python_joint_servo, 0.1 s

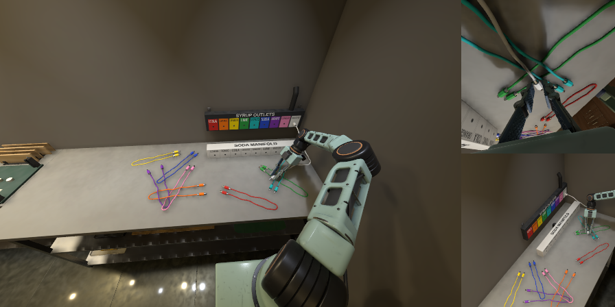R joints 49 80 46 59 -26 74 -123, 551 -170 33, -16 47 -87, -95 -31 1, 23. Torso joints 417. Base. Head -4 44. Camera 1 130 757, 72 -5 -69, -7 -100 0
arm.servo_j([0.851, 1.390, 0.798, 1.032, -0.454, 1.298, -2.144])
arm.gripper.move(0.023)
torso.move(0.417)
base.move(0.000, 0.000, 0.000)
head.move(-0.069, 0.767)

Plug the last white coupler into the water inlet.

arm.servo_j([0.848, 1.395, 0.796, 1.027, -0.455, 1.296, -2.144])
head.move(-0.066, 0.769)
